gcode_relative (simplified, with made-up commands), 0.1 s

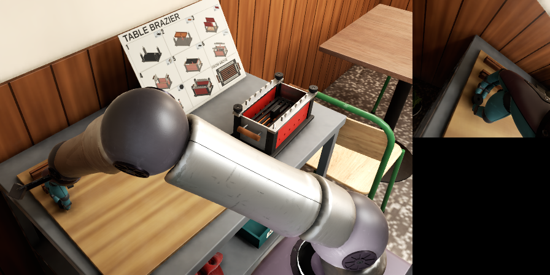R 632 219 29, 0 0 -100, 100 -8 0, 19, tips 15 28 124, 24 63 125, 7 61 125, -10 40 61, -21 39 55. Base. Camera -30 397 738, 53 -54 -65, -71 -70 0

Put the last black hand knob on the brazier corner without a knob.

G91 G1 X-0.6 Y-0.5 Z2.1 A0.0 B0.0 C0.0 S4.0
